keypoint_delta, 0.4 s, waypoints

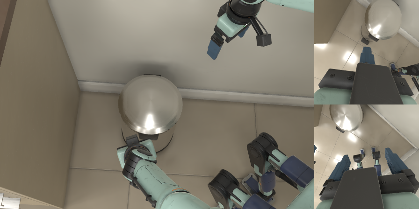R 227 751 472, 0 100 0, 74 0 67, 94. L -9 964 245, -6 89 45, 95 -9 31, 0. Camera 1561, 5 93 36, 100 -6 0

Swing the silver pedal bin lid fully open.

R500500500 L527692482523451564511448575
